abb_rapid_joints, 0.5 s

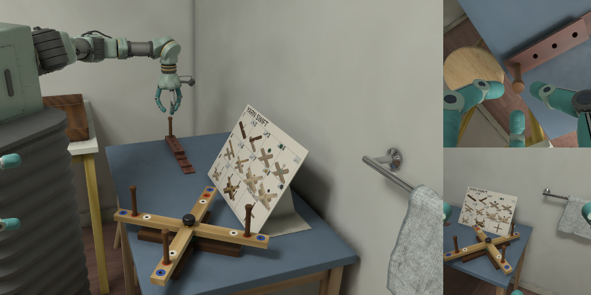R joints 14 29 27 133 -105 95 -119, 390 -198 1168, 43 90 -7, 82 -42 -39, 142, tips 0 -82 147, 71 41 147, -71 41 147. L joints 109 121 -107 73 -132 104 -123, 57 766 922, 1 0 -100, 73 -69 1, 33, tips 0 24 147, 21 -12 146, -21 -12 146. Torso joints 419. Base. Camera 929 -554 1477, -40 82 -42, 89 45 2
T_ROB_R: MoveAbsJ [13.8,29.4,26.8,133.4,-105.1,95.4,-118.8], vmax, fine, tool0;
T_ROB_R: g_MoveTo 142.1;
T_ROB_R: Set_thumb [0.0,-81.8,146.7];
T_ROB_R: Set_index [70.7,40.8,146.7];
T_ROB_R: Set_middle [-70.7,40.8,146.7];
T_ROB_L: MoveAbsJ [109.0,121.5,-107.0,73.0,-131.5,104.3,-123.0], vmax, fine, tool0;
T_ROB_L: g_MoveTo 32.8;
T_ROB_L: Set_thumb [0.0,24.1,146.6];
T_ROB_L: Set_index [21.2,-12.5,146.3];
T_ROB_L: Set_middle [-21.1,-12.2,146.3];
Set_torso [419.0];
Set_base [0.0,0.0,0.0];

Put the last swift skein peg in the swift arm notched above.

T_ROB_L: MoveAbsJ [109.3,121.8,-107.5,73.3,-131.4,103.7,-122.6], vmax, fine, tool0;
T_ROB_L: g_MoveTo 32.5;
T_ROB_L: Set_thumb [0.0,24.2,146.6];
T_ROB_L: Set_index [21.3,-12.4,146.3];
T_ROB_L: Set_middle [-21.3,-12.2,146.2];
Set_base [0.1,0.0,0.0];
